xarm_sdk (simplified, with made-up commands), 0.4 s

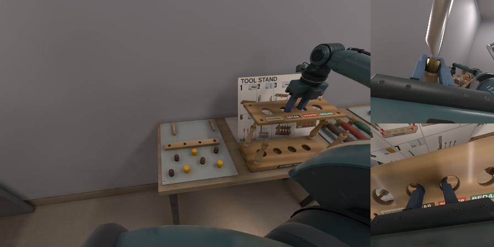R 366 -620 160, 1 1 -100, -29 -96 -1, 37. L 336 341 506, 46 -83 32, -87 -48 1, 26. Base. Head -25 42. Camera 106 -36 524, 67 -31 -67, -42 -91 0
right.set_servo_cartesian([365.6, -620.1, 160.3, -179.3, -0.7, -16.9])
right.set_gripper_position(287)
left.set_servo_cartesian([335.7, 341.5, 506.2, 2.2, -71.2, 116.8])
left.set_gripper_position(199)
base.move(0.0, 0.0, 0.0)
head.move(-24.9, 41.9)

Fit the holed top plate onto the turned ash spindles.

right.set_servo_cartesian([359.9, -620.3, 160.8, -179.6, -0.8, -16.9])
right.set_gripper_position(0)
left.set_servo_cartesian([335.4, 341.6, 507.1, 2.1, -71.1, 116.9])
left.set_gripper_position(0)
base.move(-0.2, 0.0, 0.0)
